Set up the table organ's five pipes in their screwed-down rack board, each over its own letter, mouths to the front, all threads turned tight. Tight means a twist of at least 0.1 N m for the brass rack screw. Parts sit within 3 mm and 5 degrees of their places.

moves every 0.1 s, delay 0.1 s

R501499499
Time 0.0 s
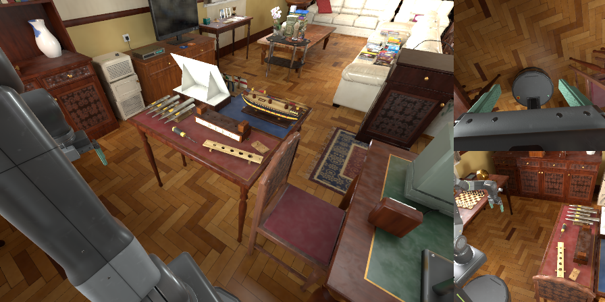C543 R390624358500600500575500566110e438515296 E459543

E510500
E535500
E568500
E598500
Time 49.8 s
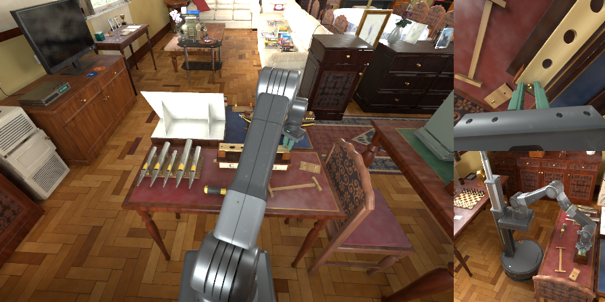C543 R575673439500600500423500564017e534562374 E500543

hold
hold
hold
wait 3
R500499499500525499500
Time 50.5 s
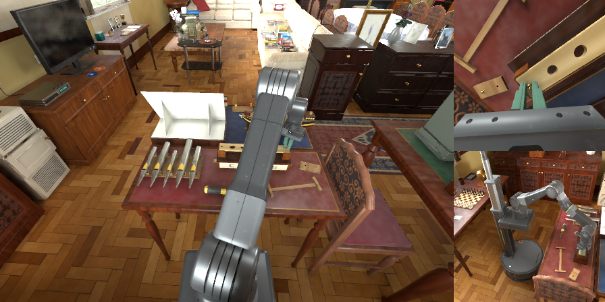C543 R575673439500600500417500556010e534562374 E500543

R500499499500549499500
R500499499500557500500
R500499499500558500500
R500499499500558499500
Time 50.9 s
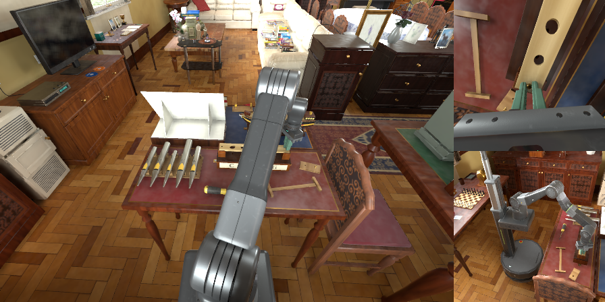C543 R575673439500600500485500599010e534562374 E500543

R500499499500558499500
R500499499500558500500
R500499499500558500500
R500499499500558499500
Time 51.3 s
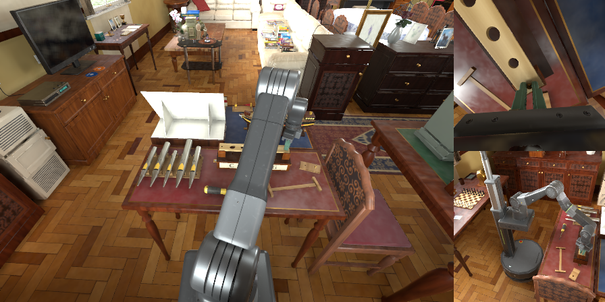C543 R575673439500600500567500574010e534562374 E500543

R500499499500558499500
R500499499501558500500
R500499500501558500500
R501499500500558500500
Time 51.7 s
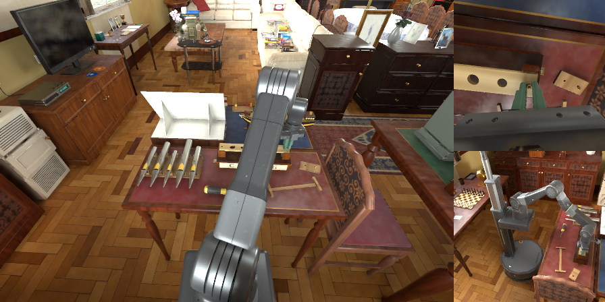C543 R575673439500600500600500494010e534562374 E500543

R501499500500558499500
R501499500500558499500
R501499500501558499500
R501499499501558499500
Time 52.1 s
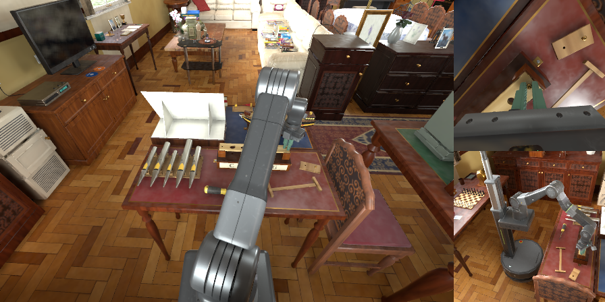C543 R575673439500600500558500419010e534562374 E500543

R501499499501558500500
R501499499500558500500
R501499499500558499500
R501499499500558499500
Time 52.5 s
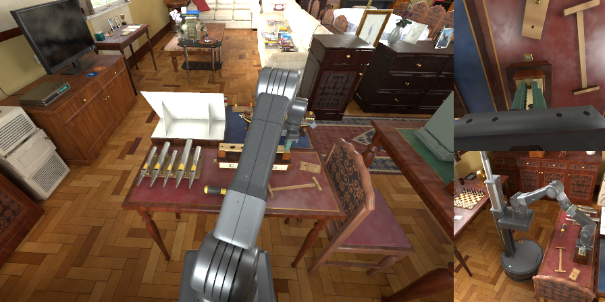C543 R575673439500600500473500404010e534562374 E500543

R501499499500557499500
R501499499500557499500
R501499499500558499500
R501499499501558500500
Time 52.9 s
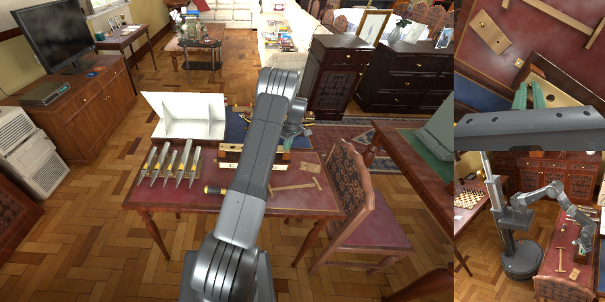C543 R575673439500600499408500460010e534562374 E500543

R501499498501554499510
R501499498500534499508
hold
hold
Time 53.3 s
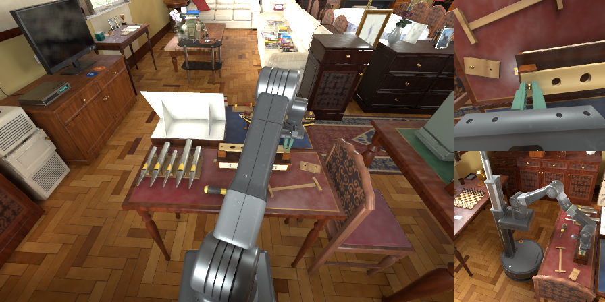C543 R576673439500600500401500511020e534562374 E500543

R499499499500496500500
R499499500500475500500
R499500500500453500500
R499500499500444500500
